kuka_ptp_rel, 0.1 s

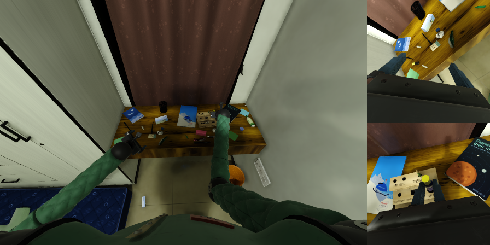R joints 21 -8 16 78 8 -53 -28, 943 -268 95, 73 10 -67, 14 -99 -1, 20. L joints -7 44 -24 129 4 -60 -8, 606 281 211, 76 -6 -65, -56 -56 -60, 110. Torso joints 916. Base. Camera 139 3 911, 65 -1 -76, -1 -100 0

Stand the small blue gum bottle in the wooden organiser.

R: PTP_REL {A1 -0.01, A2 0.04, A3 -0.02, A4 -0.28, A5 0.07, A6 0.27, A7 -0.04}
R: GRIP(0.0)
